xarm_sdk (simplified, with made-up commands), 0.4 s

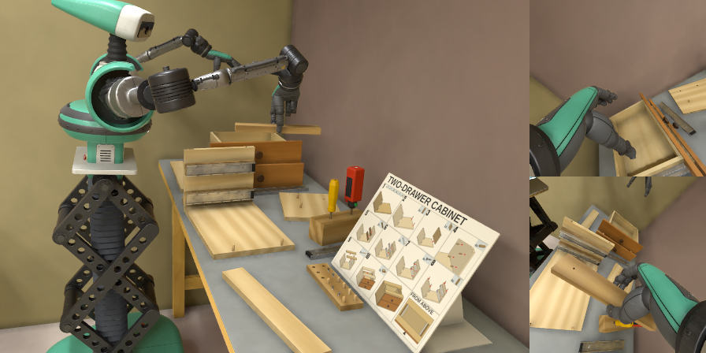R 454 -327 360, 0 0 -100, 19 98 0, 35, tips 16 21 124, 24 70 126, 6 70 126, -10 43 56, -22 41 51. L 453 299 413, 25 -18 -95, -97 0 -26, 96, tips 15 12 123, 21 -106 124, 4 -106 125, -13 -107 122, -28 -104 102. Base. Camera -9 -1664 646, 29 91 -30, 96 -29 5
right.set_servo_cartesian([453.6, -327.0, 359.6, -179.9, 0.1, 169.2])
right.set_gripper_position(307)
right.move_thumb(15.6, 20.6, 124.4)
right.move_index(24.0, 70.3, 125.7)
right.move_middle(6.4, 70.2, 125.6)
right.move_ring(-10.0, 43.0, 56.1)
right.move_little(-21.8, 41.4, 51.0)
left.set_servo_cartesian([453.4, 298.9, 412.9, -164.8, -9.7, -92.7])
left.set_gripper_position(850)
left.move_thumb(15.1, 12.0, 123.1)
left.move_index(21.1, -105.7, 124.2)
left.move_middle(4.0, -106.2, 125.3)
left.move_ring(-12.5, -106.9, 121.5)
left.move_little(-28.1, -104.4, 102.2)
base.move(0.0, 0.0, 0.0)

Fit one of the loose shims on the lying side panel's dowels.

right.set_servo_cartesian([458.5, -326.4, 293.2, -179.8, 0.7, 153.4])
right.set_gripper_position(178)
right.move_thumb(16.7, 41.6, 119.4)
right.move_index(22.8, 59.8, 123.4)
right.move_middle(6.0, 59.8, 122.2)
right.move_ring(-10.1, 43.2, 56.0)
right.move_little(-21.4, 41.4, 50.9)
left.set_servo_cartesian([453.2, 299.1, 413.1, -164.8, -9.8, -92.7])
